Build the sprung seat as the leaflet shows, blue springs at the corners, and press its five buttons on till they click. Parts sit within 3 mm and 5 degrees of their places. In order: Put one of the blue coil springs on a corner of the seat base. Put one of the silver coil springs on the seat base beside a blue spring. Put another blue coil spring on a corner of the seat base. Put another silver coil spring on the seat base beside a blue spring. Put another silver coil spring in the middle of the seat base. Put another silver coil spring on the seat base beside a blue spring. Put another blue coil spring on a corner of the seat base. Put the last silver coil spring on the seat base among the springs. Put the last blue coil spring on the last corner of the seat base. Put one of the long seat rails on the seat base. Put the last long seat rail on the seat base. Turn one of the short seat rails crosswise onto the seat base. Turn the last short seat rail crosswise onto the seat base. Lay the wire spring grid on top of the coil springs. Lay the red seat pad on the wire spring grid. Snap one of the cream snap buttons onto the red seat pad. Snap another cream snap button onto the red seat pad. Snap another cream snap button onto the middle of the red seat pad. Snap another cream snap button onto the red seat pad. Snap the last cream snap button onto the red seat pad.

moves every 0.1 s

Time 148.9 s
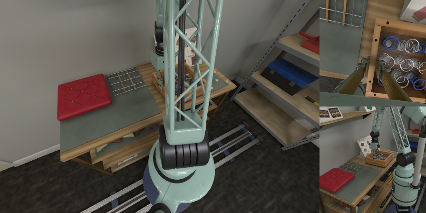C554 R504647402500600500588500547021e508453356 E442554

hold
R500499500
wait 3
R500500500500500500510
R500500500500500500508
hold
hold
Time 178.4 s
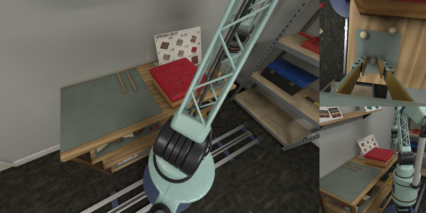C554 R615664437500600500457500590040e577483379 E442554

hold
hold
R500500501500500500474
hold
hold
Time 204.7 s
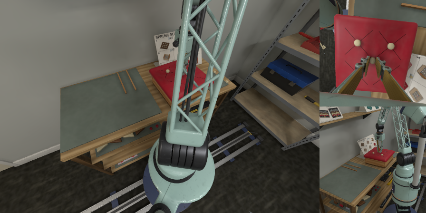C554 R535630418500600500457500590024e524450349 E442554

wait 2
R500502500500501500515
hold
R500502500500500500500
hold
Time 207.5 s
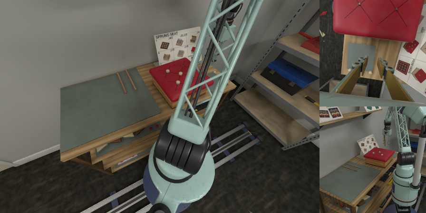C554 R594632451499600499454501589039e557470373 E442554

R548513527502499498500
R546514526
R543517525
R539521523501500498500
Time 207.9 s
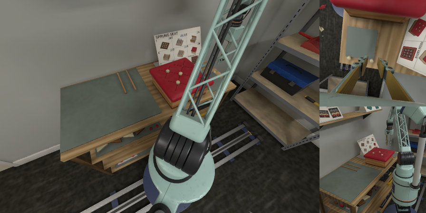C554 R614638462498600499454500589039e569481381 E442554

R528530516
R517539510
R508541505
R503536502
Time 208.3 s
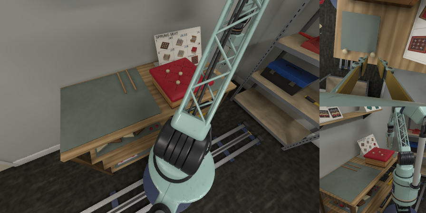C554 R623652467499600498453501589039e577493390 E442554

R500523500
R499512500
R499504500
hold
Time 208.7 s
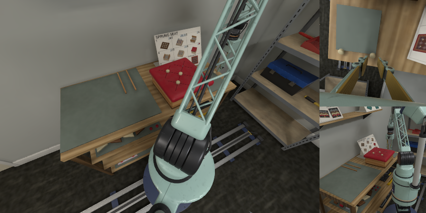C554 R623659467500600499454500589039e578496392 E442554

hold
hold
R499499498
R497498497
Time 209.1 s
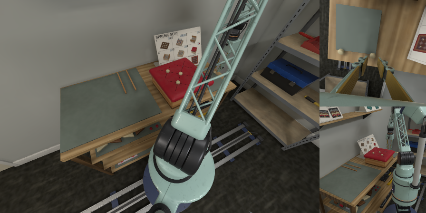C554 R622659467500600500454500589039e578495391 E442554

R494498495
R493499495
R495501496
R498501498
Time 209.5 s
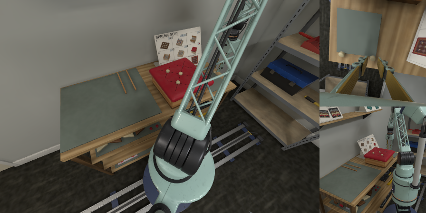C554 R620658465500600500454500589039e576493391 E442554

R499501499
hold
hold
hold
R501500501500499500500
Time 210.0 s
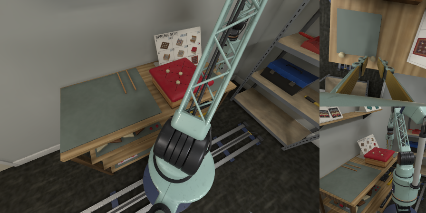C554 R620659465500600500454500589039e576493391 E442554

R503499502
R505500502
R506501503
R505502503
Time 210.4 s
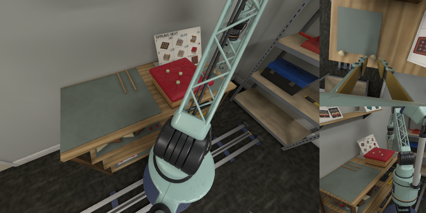C554 R622659466500600500453500588039e577494391 E442554

hold
R501500500
hold
hold
R499499500
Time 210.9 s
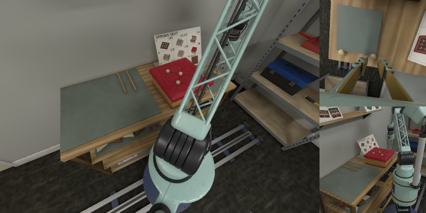C554 R622659466500600500453500588039e578495391 E442554

R497499499
R495499497
R494499496
R495500497500501500500
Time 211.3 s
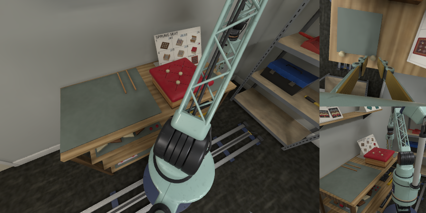C554 R620658465500600500453500588039e577493390 E442554

hold
hold
R500501500
hold
R500500500
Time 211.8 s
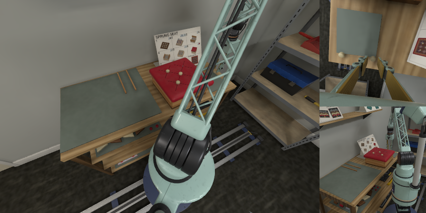C554 R620659465500600500454500589039e576493391 E442554

hold
R500502500
R500505500
R500510500500499500500
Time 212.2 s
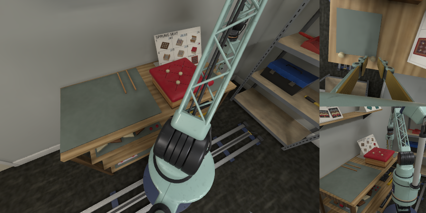C554 R620660465500600500454500589039e577494391 E442554

R499514500
R500512500
R500507500
hold
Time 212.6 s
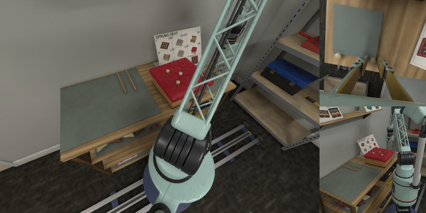C554 R620664465500600500453500588039e578496393 E442554

hold
hold
R500500500500500500482
hold
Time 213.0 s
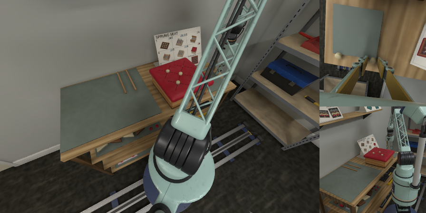C554 R620664465500600500453500588037e578496393 E442554

hold
hold
R500500500500500500493
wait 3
R500498500
R499495500
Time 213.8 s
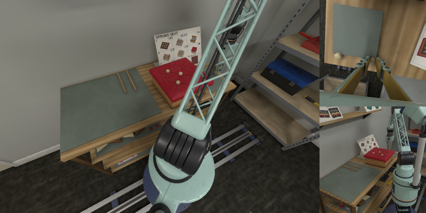C554 R620664465500600500453500588025e578496393 E442554

R497493498
R494494497
R491497495
R489500494
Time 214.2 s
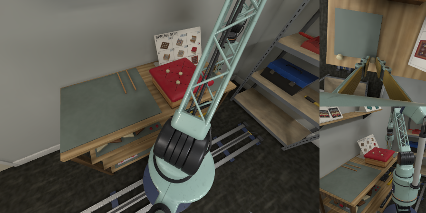C554 R617662464500600500453500588025e576494391 E442554

R492503496
R495505498
R497506499
R497507498500500501504
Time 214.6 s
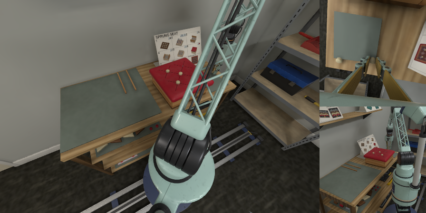C554 R615663462501600500453500588025e575493391 E442554

R498506498
R499504499
hold
hold
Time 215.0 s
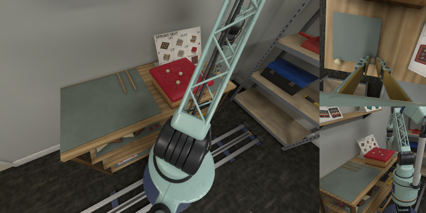C554 R614664462500600500453500588025e575493391 E442554

hold
hold
R499500500499500500490
R499495500
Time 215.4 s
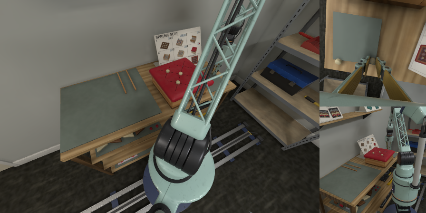C554 R614664462500600500453500588025e575493392 E442554

R500482500
R500467500
R496457498
R489455496
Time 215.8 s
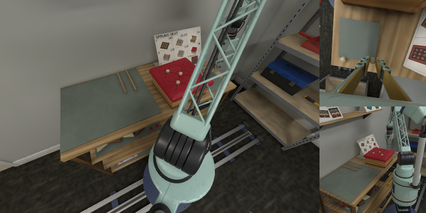C554 R613652462500600500453500588024e571486386 E442554

R477461493
R465470490
R455477486
R450480485499500501500
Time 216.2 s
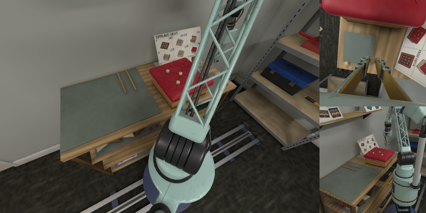C554 R600638458501600501453500588024e560474378 E442554

R449482484
R449482484
R448482484
R448482484
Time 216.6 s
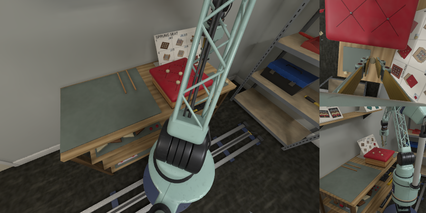C554 R578630451502600501453500588024e546464370 E442554

R448482484
R448482484
R449483484
R452485485
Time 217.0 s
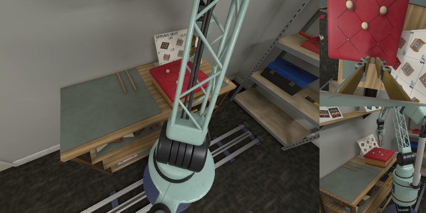C554 R555622444502600501453500588024e533456360 E442554

R460493487
R469504491
R482514495
R493518498
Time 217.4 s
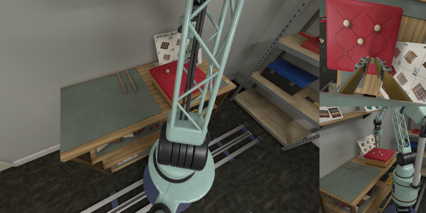C554 R542622440501600500453501588024e527454358 E442554

R499514500
R499508500
hold
R500501500
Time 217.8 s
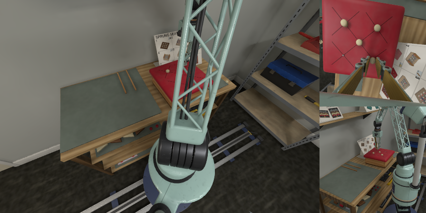C554 R541626440500600500453500588024e528456361 E442554

hold
hold
R500503500
R500507500
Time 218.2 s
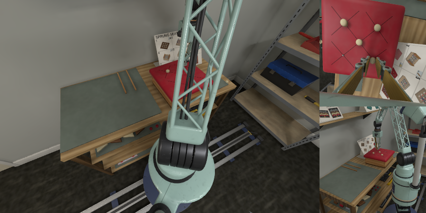C554 R541627440500600500453500588024e528456361 E442554

R500508500
R500506500
R500505500
R500505500
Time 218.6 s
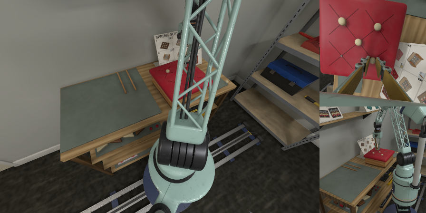C554 R541630440500600500453500588024e528457363 E442554

R500504500
R500504500
hold
R500504500
R500503500
R500502500
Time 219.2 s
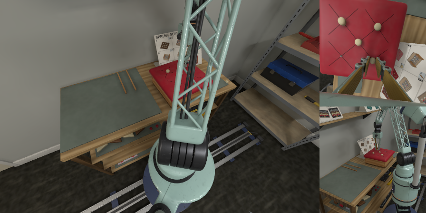C554 R541630440500600500453500588024e528457363 E442554

hold
hold
R500500500
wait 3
R500500500500500500515
hold
hold
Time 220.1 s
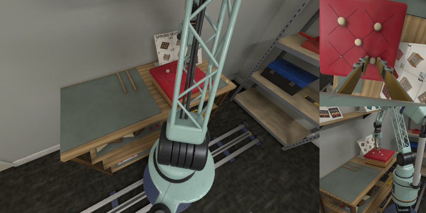C554 R541630440500600500453500588039e528457363 E442554

hold
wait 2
R500498500
R500494500
R502485500
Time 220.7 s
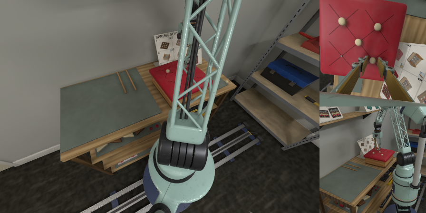C554 R541629440500600500453500588040e528457362 E442554

R505476500
R514476499
R524484499
R537497499
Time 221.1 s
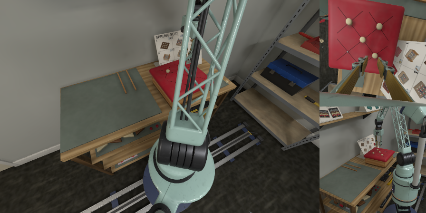C554 R547620440500600500453500588040e530454356 E442554

R545507498
R550514498
R551516498
R551516498
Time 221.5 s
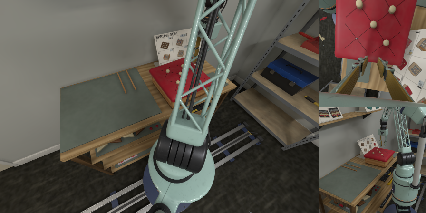C554 R567625439498600500453499588040e541457360 E442554

R551516498
R552516498
R552515498
R552516498
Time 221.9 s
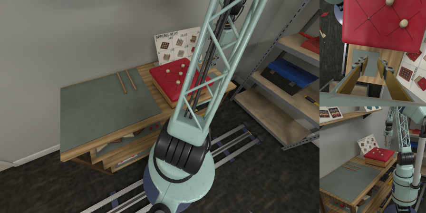C554 R590631438498600500453499588040e554463363 E442554

R551516498
R551516498
R551515498
R552516498
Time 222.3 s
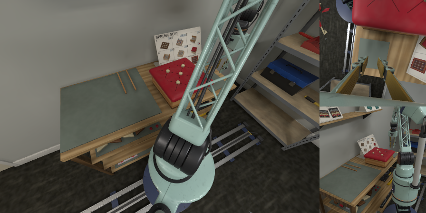C554 R611638437498600500453499588040e568470367 E442554

R552516498
R550517498
R545519498
R535524499
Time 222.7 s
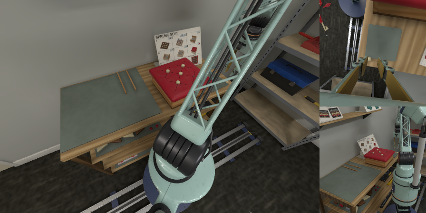C554 R632645435498600499453499588040e582478369 E442554

R524528499
R512529499
R505526500
R500517501
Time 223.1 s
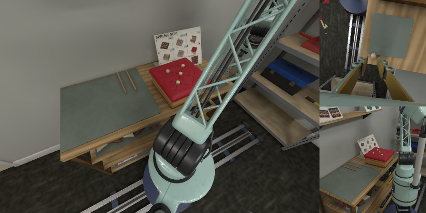C554 R639657435498600499453500588040e589486373 E442554

R499509501
hold
hold
hold
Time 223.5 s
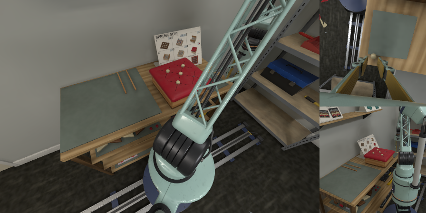C554 R639659435500600500453500588040e589486374 E442554

R500502500
R500505500
R499510500500499500500
R499514501
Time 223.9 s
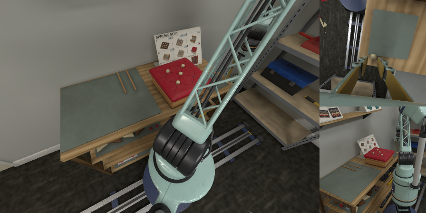C554 R639661435500600500452500588040e590488375 E442554

R499512501
R500507500
hold
hold
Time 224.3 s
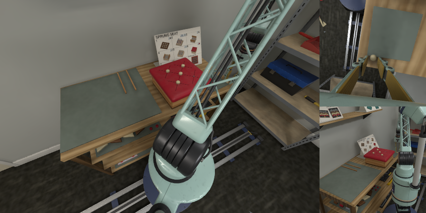C554 R639665435500600500452500588040e591490377 E442554

hold
R500500500500500500481
hold
hold
hold
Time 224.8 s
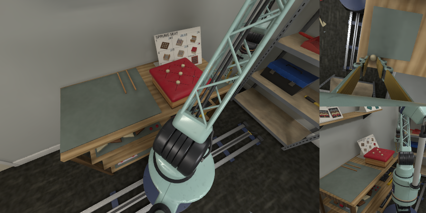C554 R639665435500600500452500588033e591490377 E442554

hold
hold
hold
R500500500500500500494
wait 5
R500498500
R500495500
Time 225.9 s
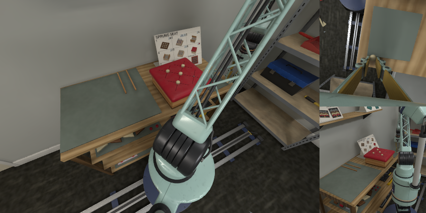C554 R639664435500600500452500588024e591489377 E442554

R497493498
R494494497
R491497495
R490500494
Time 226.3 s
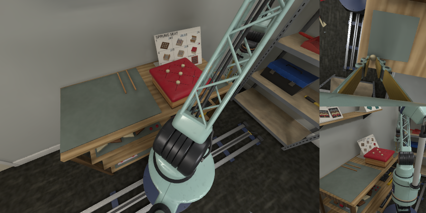C554 R637662434500600500452500588024e589487375 E442554

R491503495
R495505498
R497506499
R497507498
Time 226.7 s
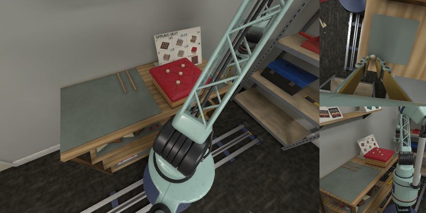C554 R634663433500600500452500588025e588486375 E442554

R497507499
R498506499
hold
hold
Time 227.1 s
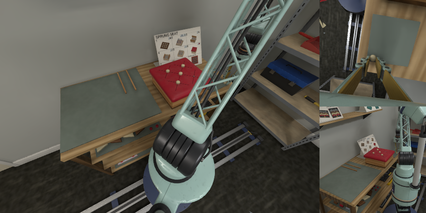C554 R633664432500600500452500588024e588487375 E442554

R500501500500500500490
R500495500
R499482500
R498467499
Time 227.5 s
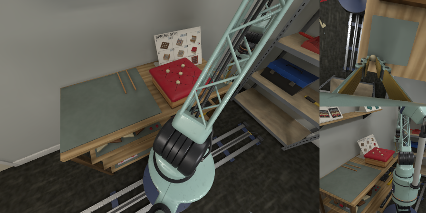C554 R633661432500600501452500588024e587485374 E442554

R495457498
R489455497
R476462494
R464470491
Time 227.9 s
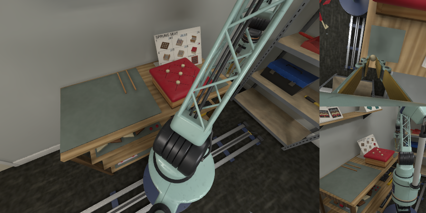C554 R628643431501600501452499588024e578473365 E442554

R454477488
R449480486
R448482486
R448482486
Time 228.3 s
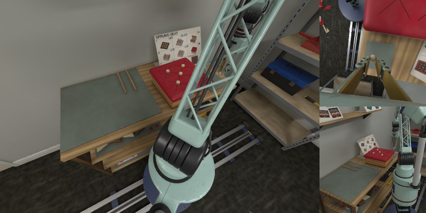C554 R607634426502600502452500588024e562462358 E442554

R447481486
R447481485
R448482485
R448482486
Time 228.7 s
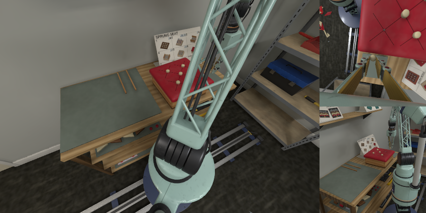C554 R585626420502600501452500588024e547453348 E442554

R448483486
R451485487
R459493489
R468503491
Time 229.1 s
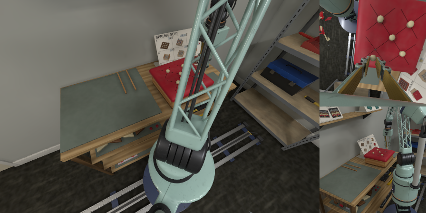C554 R565620414502600501452500588024e535447340 E442554

R482513496
R492518498
R498515500499500502500
R500508500
